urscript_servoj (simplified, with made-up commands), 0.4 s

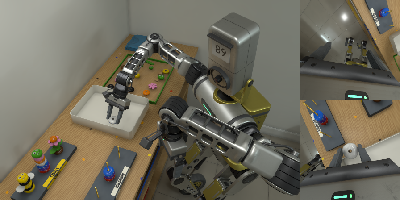R joints 111 71 -116 117 -92 52 9, 458 -251 157, 40 30 -87, 60 -80 0, 46. L joints 152 40 -120 101 136 -97 52, 358 186 400, 0 0 -100, 0 -100 0, 110. Torso joints 357. Base. Camera 563 589 1069, -24 -69 -69, -95 33 1
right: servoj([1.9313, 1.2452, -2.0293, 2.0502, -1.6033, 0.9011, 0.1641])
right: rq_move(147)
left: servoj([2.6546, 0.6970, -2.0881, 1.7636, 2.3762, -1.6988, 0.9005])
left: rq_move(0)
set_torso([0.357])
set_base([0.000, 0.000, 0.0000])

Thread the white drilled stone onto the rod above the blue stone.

right: servoj([1.8978, 0.9125, -1.9571, 1.9543, -1.6065, 0.8896, 0.3564])
right: rq_move(166)
left: servoj([2.6548, 0.6981, -2.0882, 1.7647, 2.3761, -1.6980, 0.9006])
set_base([0.000, 0.000, -0.0001])
